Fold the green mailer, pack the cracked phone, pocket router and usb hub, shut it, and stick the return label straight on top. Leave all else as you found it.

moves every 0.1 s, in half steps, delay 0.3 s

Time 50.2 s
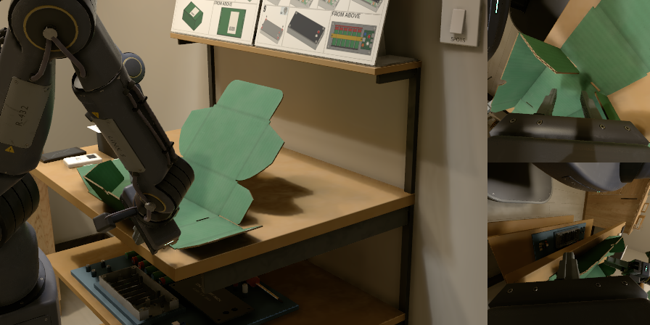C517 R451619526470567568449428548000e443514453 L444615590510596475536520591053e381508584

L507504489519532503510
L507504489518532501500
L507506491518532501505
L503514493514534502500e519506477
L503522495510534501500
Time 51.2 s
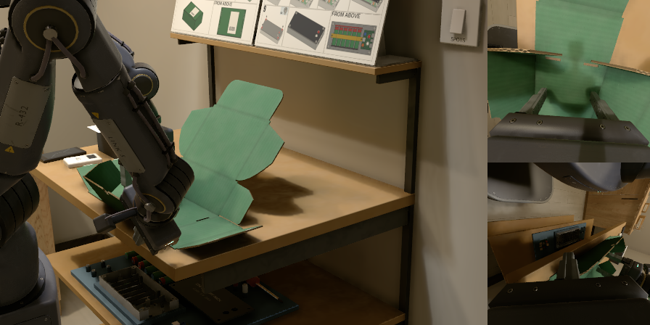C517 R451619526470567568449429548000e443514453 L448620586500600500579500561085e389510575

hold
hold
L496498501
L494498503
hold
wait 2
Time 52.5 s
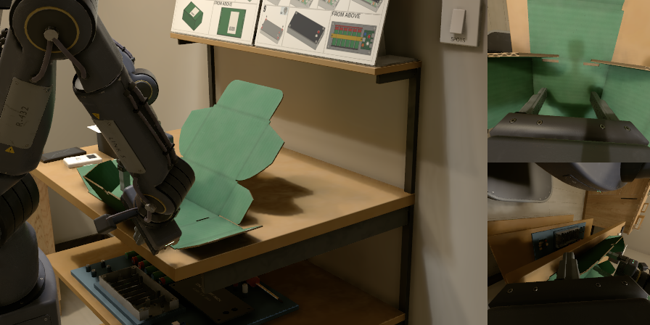C517 R451619527470567568449428548000e443514453 L447623585500600500582500557085e390511575

L498514500
R502498502 L498518500
R509494507
R520488513498500502500
R531482522493500509500
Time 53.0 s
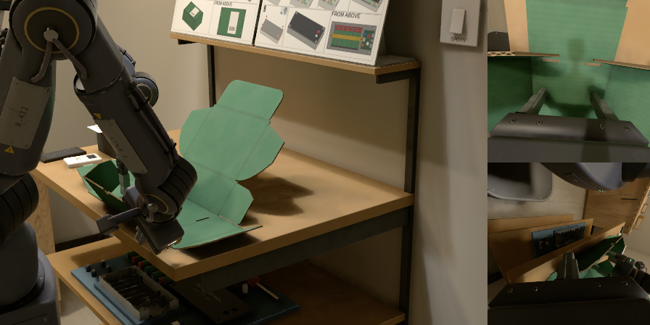C517 R452619526470567568448428547000e444514453 L447624585500600500582500557085e391511576

R538480529488500516500
R538482539487500520500
R531484548487500520500
R518486554490500514500
R507486562495502507500
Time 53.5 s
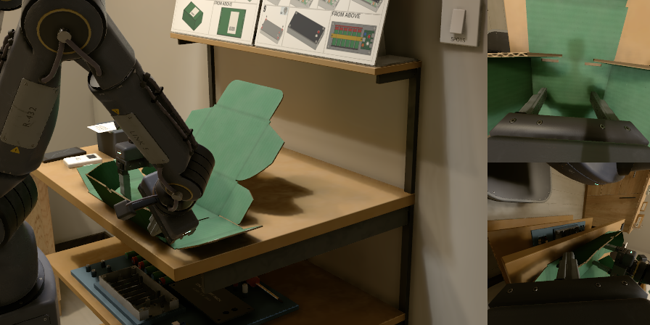C517 R458616530466568565453428550000e447515455 L447624585500600500582500557085e391512576

R495490561498502502500
R484496557
R473504550
R466510543
R464516531
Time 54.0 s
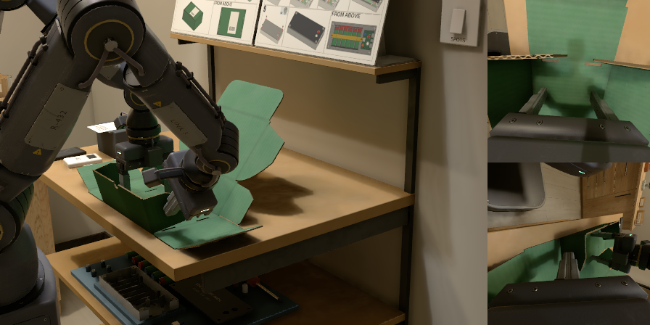C517 R462613545459568560461427556000e455518463 L447624585500600500582500557085e391512576

R461520522
R463518511
R471514506
R478510501
R486506498
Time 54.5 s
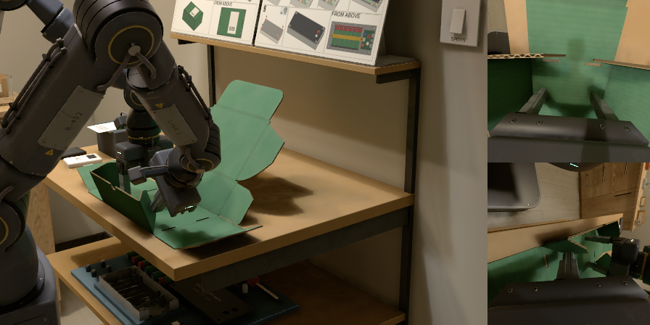C517 R454616555459568560461427556000e459520468 L447624585500600500582500557085e391512576

R512492498
R538478495
R553472478
R557472460
R548480443
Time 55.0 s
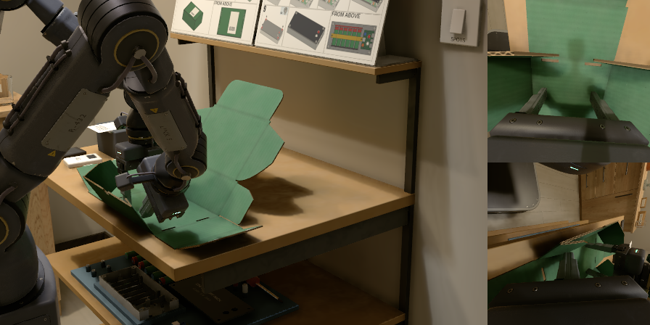C517 R450618555459568560461427556000e460521469 L447624585500600500582500557085e391512576

R545490433
R557494447
R577492471
R585494490498498502500
R583496504495500507500
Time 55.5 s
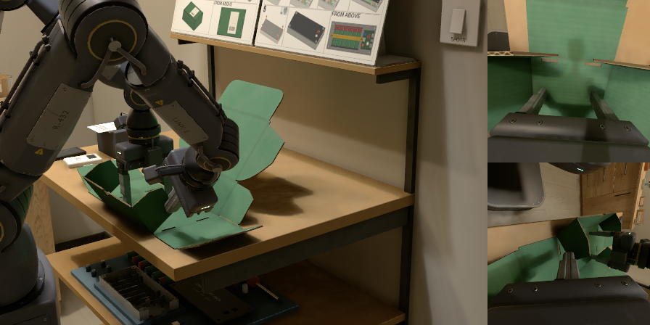C517 R464612543459568560461427556000e455518463 L447624585500600500582500557085e391512576

R581500519493500509500
R581504529491500511500
R580508535491500511500
R574510538493500509500
R565522545495500507500
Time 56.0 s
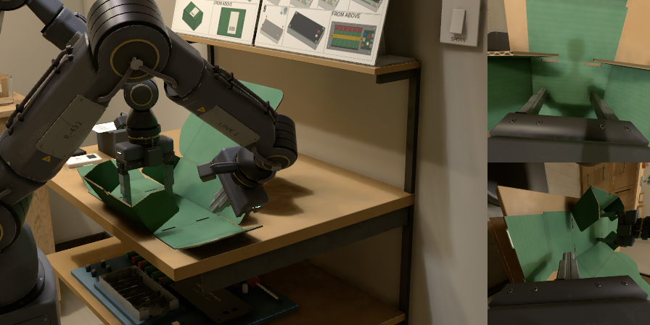C517 R486611541456568558464427558000e464525465 L447624585500600500582500557085e391511576

R550534556495502507500
R509534561490502514500
R472528562487500520500
R465510535
R474492502500502500500
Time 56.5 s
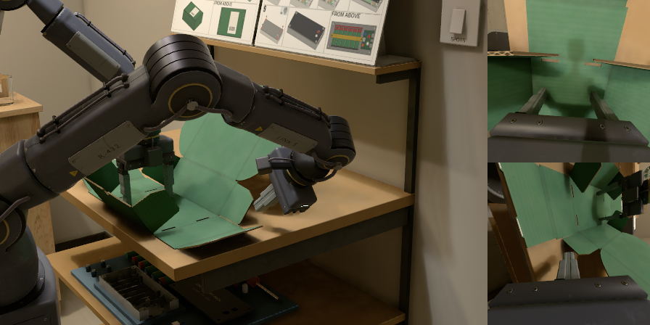C517 R505616552449567554470428562000e478541479 L447624585500600500582500557085e391511576

R469478478508502487500
R460474471513500478500
R450474477517504475500
R448478489517510475500
R442478504512518482500
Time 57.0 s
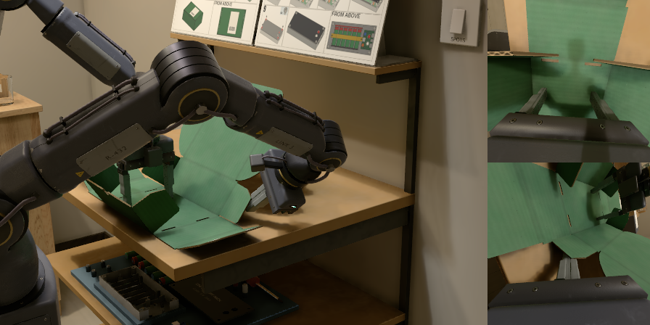C517 R498618558446566552475429565000e478540483 L447624585500600500582500557085e391511576

R441480514507528489500
R445486528503532495500
R449494538500530500500
R458504544500524500500
R468514547500520500500
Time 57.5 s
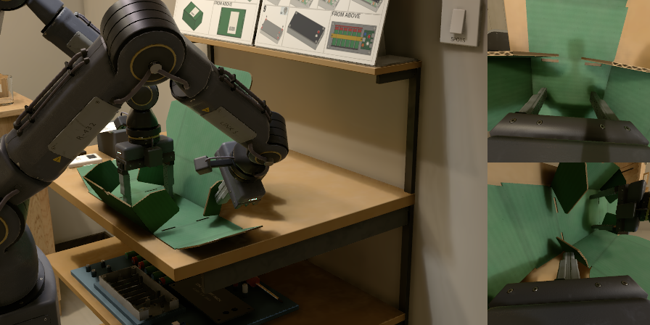C517 R484612556467568565469427561000e464524470 L447624585500600500582500557085e391512576

R480522543
R491524540
R501522534
R504516526500500500500
R502510514
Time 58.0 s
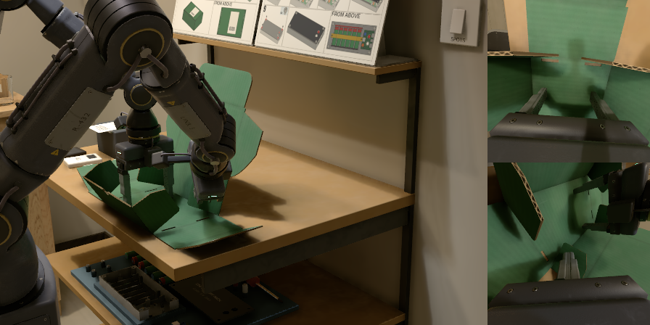C517 R474614567482568571482427566000e462522473 L447624585500600500582500557085e391512576

R501502506
hold
hold
hold
R501504504
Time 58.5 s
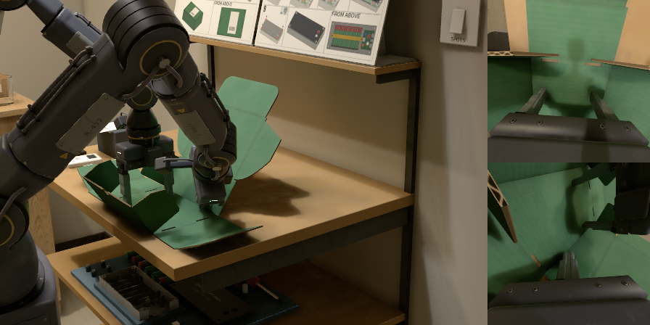C517 R475618573482568571482427566000e466525477 L447624585500600500582500557085e391511576

R503504506
R496492488
R491474465 L498514500
R501466447500496500500 L498494502500500500500
R518468439500490500500 L499468504500500500496
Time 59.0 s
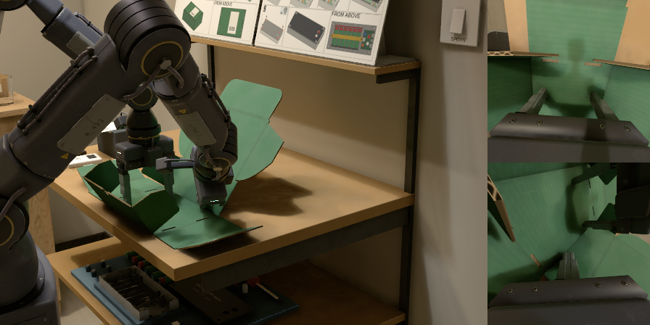C517 R475618573481568571482427566000e467526478 L447624585500600500582500557085e391511576

R537478436500480500500 L501432508498500502500
R549486434500472500500 L501410510496500503493
R548488425498476500500 L503404518497500505500e464482505
R536482414498484498500 L498410527497500505519e473488506
R529480407499490496500 L480436547497500505500
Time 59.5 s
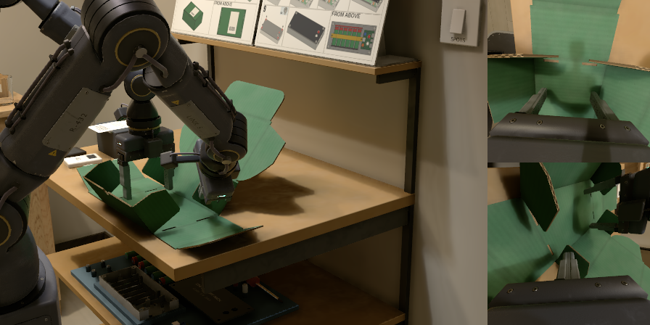C517 R480611559474568569476427564000e461522468 L448615586499600499582502557081e385508577

R529484407501492494500 L463466564498500502531
R534494410504488487500 L460492560
R540506412506484483500 L468502545
R541520417508484483500 L481504525
R535532432508486485500
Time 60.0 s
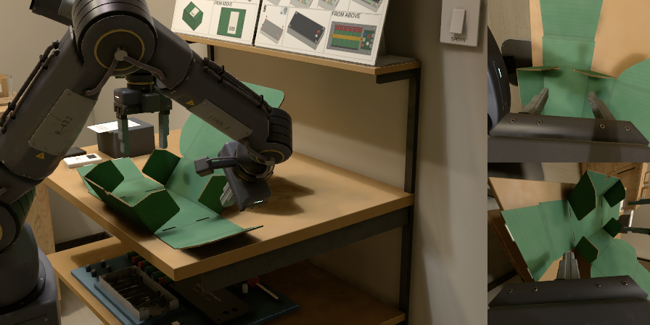C517 R490607535468569565465428560000e457521460 L443598598496600497582505557086e376506582

R518542459505492489500e521530477
R503544490
R494528503
R496508503
hold
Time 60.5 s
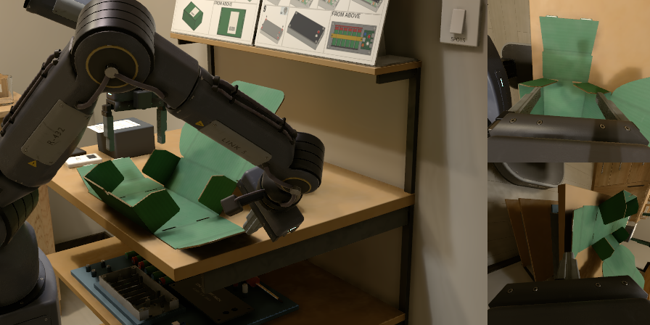C517 R499614519470569565450430551000e460525454 L440599602496600497582505557109e375506583

hold
L494508499
R496502503 L492516497
R493514507 L493516497
R490526516500498500500 L498512500
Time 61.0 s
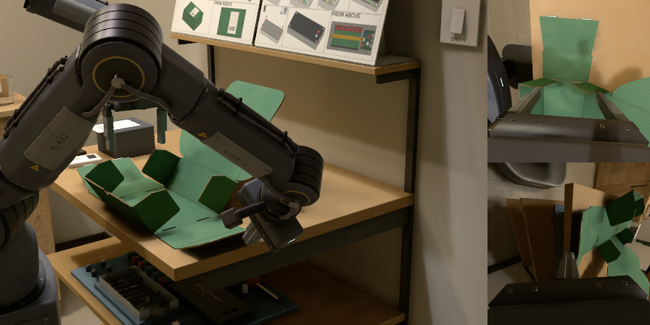C517 R499617519470570565450430551000e461527454 L440599602496600497582505557109e375506583

R483520525 L498508500
R478506531 L496506501
R482484529 L492506497
R488468526 L487508494502500498500
R489456524502500500500 L485510492503500495500
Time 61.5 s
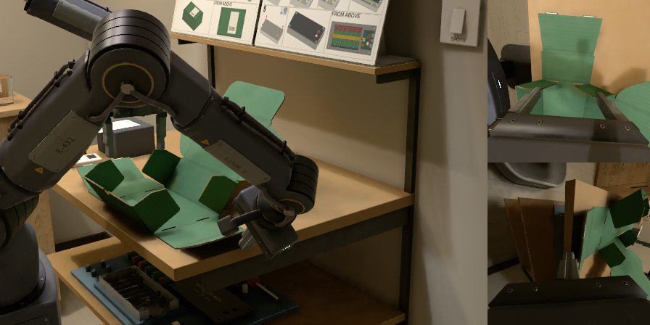C517 R496622523469570565449430551000e464529454 L440602602496600497582505557109e376506583

R485452522504500501500 L485512492503500493489
R479452521507498505500 L489512493
R475456522509498509510 L491512495500500502473
R474460528514496510500 L496514499
R472464532516496510535 L496516499500498500460
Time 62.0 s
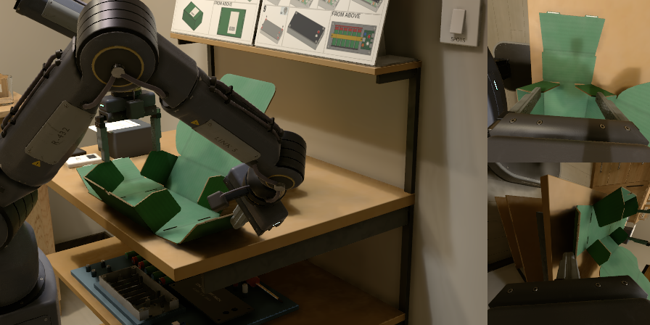C517 R493612529469568566450429550000e460524456 L438603600501600500582499557108e372504583

R473472534513496508500 L496518499500498500460
R471480536511496509539 L494522499500500500460
R469488541511498507500 L494522499500500500460
R466492545509498505514 L494522499500500500460
R463494550506498501500 L496522501500500500464
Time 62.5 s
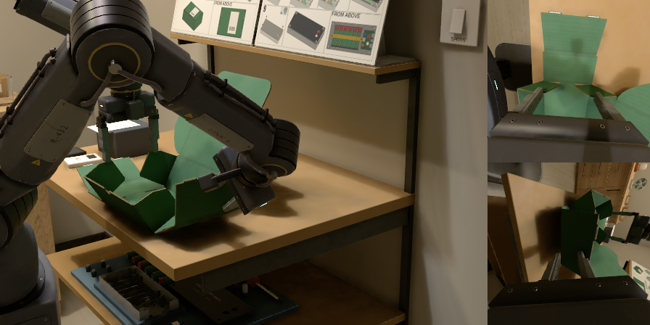C517 R486603538461556573455419539048e459523456 L437604600500600500582500557086e372505582

R461494552504500497500 L496522501500500502461
R459496556501502492500 L496520501
R459500554498502488504 L496516501
R466508545495502482500
R473512534493504479504
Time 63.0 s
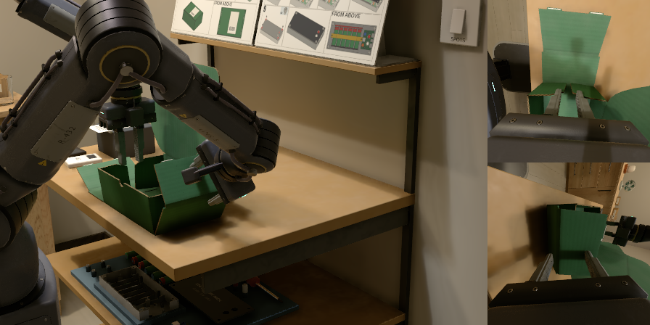C517 R477602550460552576456417534062e460524458 L437607600500600500582500557021e374505583

R481516523489506477500 L496508501
R488516514484508476500
R495516507482508476500
R497514505482508476494
R499514504481510478500
